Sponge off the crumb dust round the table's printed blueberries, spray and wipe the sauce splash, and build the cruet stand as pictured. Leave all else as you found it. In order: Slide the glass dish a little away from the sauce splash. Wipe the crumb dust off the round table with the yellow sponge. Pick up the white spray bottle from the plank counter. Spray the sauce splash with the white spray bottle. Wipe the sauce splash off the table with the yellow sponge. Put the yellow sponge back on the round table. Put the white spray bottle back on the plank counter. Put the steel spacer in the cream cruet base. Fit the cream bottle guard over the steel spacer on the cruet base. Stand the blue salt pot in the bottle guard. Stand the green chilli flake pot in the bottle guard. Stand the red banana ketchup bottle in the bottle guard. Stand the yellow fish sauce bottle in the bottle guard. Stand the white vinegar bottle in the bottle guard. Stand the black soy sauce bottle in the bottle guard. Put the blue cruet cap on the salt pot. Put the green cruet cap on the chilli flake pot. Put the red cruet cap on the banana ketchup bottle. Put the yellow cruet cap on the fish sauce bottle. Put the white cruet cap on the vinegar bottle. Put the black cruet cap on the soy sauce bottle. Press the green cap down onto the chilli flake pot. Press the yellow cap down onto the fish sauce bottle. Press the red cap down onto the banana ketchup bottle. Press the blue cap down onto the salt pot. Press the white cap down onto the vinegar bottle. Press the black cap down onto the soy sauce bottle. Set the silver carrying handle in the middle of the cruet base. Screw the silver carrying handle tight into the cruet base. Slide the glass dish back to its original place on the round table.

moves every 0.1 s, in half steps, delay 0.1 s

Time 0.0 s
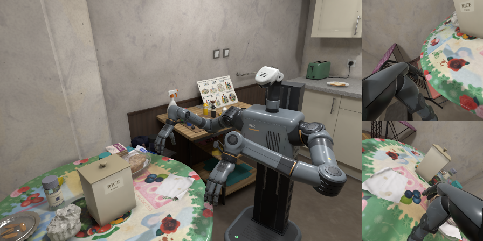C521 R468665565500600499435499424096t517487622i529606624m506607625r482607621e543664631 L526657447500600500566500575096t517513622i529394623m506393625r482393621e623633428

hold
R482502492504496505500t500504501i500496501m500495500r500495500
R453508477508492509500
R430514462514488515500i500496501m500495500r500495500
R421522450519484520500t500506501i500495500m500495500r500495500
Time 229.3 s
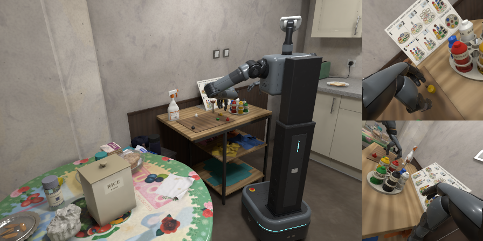C521 R667654812469595501405469504096t517487622i529606623m506607625r482607621e721598729 L576670732501600501545501411045t517484624i526423625m506423624r487460567e543598633

L449536432499498502500
L458532441499498502500
L468524456497498501500
L480514475
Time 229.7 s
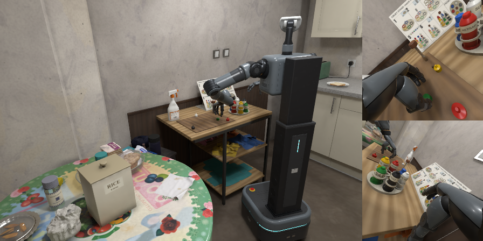C521 R667654811469595501405469504096t517487622i529606623m506607625r482607621e721597729 L566677718500600500547500412045t517484624i526423625m506423624r487460567e541591623

L491506488
hold
hold
hold
L501514503t500495500i499506500m500505500
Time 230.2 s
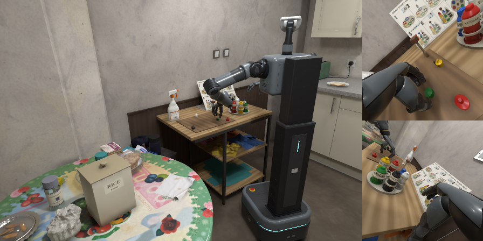C521 R667654812469595501405469504096t517487622i529606623m506607625r482607621e721598729 L566677717500600500547500412045t517484624i526423625m506423624r487460567e541590622

L501526503
L501530503t500495500m500505500
L502524501t500495500i499506500m500505500
L500514500t500496500i499506500m500505500e502506504
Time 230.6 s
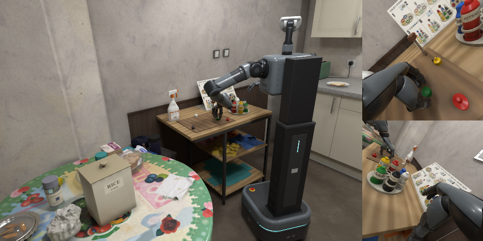C521 R667654812470595501405469504096t517487622i529606623m506607625r482607621e721598729 L566683718500600500547500412033t517478624i526429625m506428624r487460567e543595622

Lt500495500i499506500m500505500e499498502
Lt500495500i499506500m500505500
L501500498t500495500i499506500m500505500
Lt500498500i500504500m500505500
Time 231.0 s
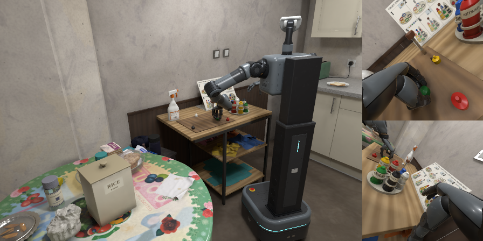C521 R667654812469595501405469504096t517487622i529606623m506607625r482607621e721597729 L566684718500600500547500412023t517474624i525435625m506434624r487460567e543595623

Lt500500499i500501499m500505500
Lt500495499i500504499m500500499
Lt501490498i500505499m500501499r500500498
Lt501489498i500506499r500500497
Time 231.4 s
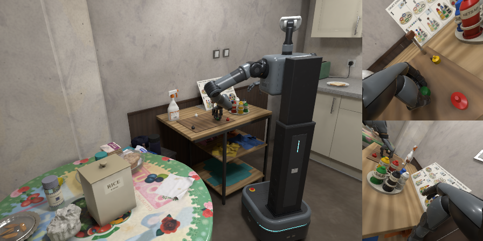C521 R667654812469595501405469504096t517487622i529606623m506607625r482607621e721597729 L566684718500600500547500412021t517474624i525437625m506436624r487460567e543595622

Lm500503499
L500494500r500500497
L500468500r500500497
L505440503500498500500i499507498r500500497
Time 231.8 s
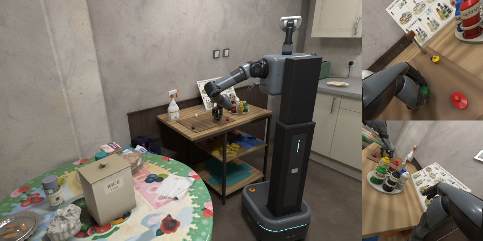C521 R667654812469595501405469504096t517487622i529606623m506607625r482607621e721597729 L566682718500600500547500412020t516473624i525437625m506436624r487460563e542593622

L531430518500496500500t501490498r500500497
L556434535500496500500r500500497e497508533
L574448547500494500500m500504499e508542551
L585462553500492500500t502489497m500504498r500499498e521566563
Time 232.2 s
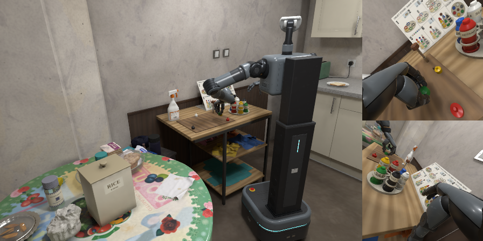C521 R667654811469595501405469504096t517487622i529606623m506607625r482607621e721597729 L574668723500600500549500413020t516473624i525437625m506436624r487460559e541594628

L589468554500492500500t502488497i499508497e532576572
L589470554500492500500r500499499e539570580
L589470554500492500500i499508498r500499499e545562586
L588468555500492500500e552552590
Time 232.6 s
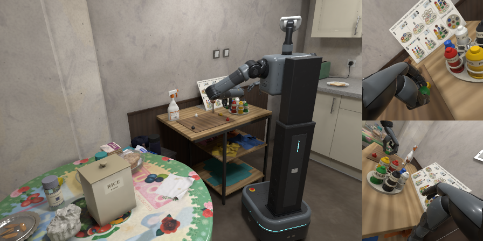C521 R667654812470595501405470505096t517487622i529606623m506607625r482607621e721597729 L593662734500600500555500416019t516473624i525437625m506436624r487459558e550609645

L588468555500492500500e557544593
L586470554500494500500e563534592
L587470553500494500500e568526590
L587468553502492501500e572516588
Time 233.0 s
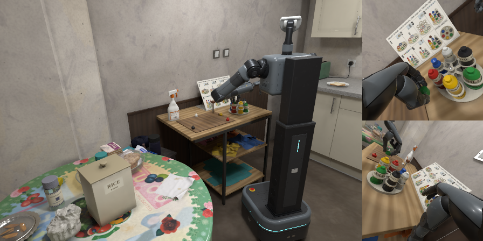C521 R667654812470595501405469505096t517487622i529606623m506607625r482607621e721597729 L612655746500600500559500419019t516473624i525437625m506436624r487458557e563617665

L587468553502492501500e576508585
L585474553501492498500e577500579
L572502544501494498500
L554530534500496500500
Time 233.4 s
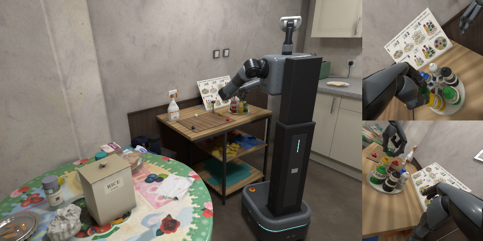C521 R667654812470595501405469505096t517487622i529606623m506607625r482607621e721598729 L630649757500600501564501423019t516473624i525437625m506436624r487458557e579618681

L527546518500498500500
L507546504
L498534499
L498516499
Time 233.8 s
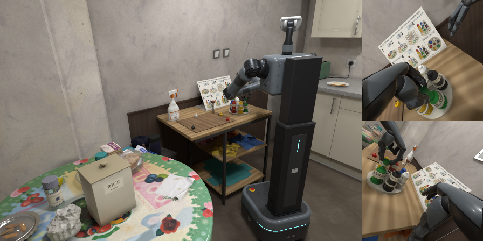C521 R667654812470595501405469505096t517487622i529606623m506607625r482607621e721598729 L635659761499600500565501424019t516473624i525437625m506436624r487458557e583619682

L500504500
hold
hold
hold
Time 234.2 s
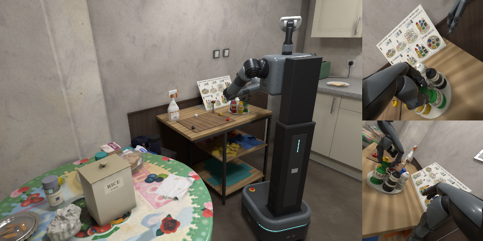C521 R667654812469595501405469504096t517487622i529606623m506607625r482607621e721598729 L635659761499600500565501424019t516473624i525437625m506436624r487458557e583620681

L498504496509500496500t503488497m500504499r500499499
L499512495516500493500
L499518495
L499520497
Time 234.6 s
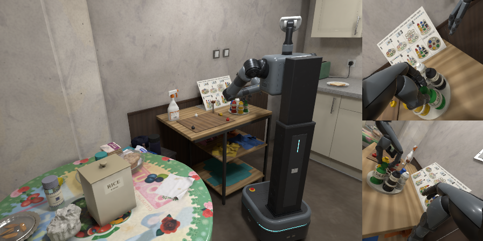C521 R667654812469595501405469504096t517487622i529606623m506607625r482607621e721598729 L635662760503600507565504424019t517472624i525437626m506436624r486457556e581621678

L500514500
hold
hold
hold
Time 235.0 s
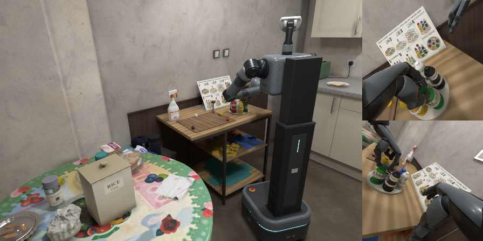C521 R667654812469595501405469504096t517487622i529606623m506607625r482607621e721598729 L635663760503600508565504424019t518472624i525437626m506437624r486457556e581621678

Lt501492498i499506498m500503499
Lt500497500i500502500m500501500
Lt500501500i500499500m500499500
Lt500501500i500499500m500498500
Lt500502500i500498500m500498500
Lt500502500i500497500m500497500
